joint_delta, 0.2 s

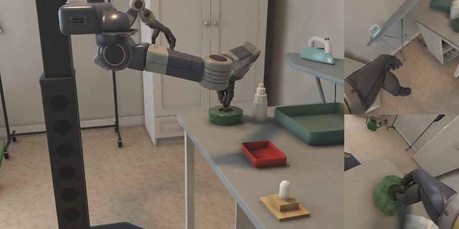R joints 17 79 -82 62 110 -74 -65, 515 14 885, 0 0 -100, -26 97 0, 17, tips 15 31 124, 22 63 125, 4 63 125, -12 59 122, -27 61 109. L joints -90 -67 143 109 76 -109 0, 348 447 1048, 0 0 -100, -100 0 0, 73, tips 15 -3 124, 21 -91 125, 4 -91 125, -12 -92 122, -28 -93 108. Torso joints 518. Base. Camera -3 -1386 1312, 20 93 -31, 98 -21 -2

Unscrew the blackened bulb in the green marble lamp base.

R445504520410523400351486t500503499i500499499m500500500r500500500l500500500 L500500501500501499500501t500500500i500500500m500500500r500500500l500499500 B500500500
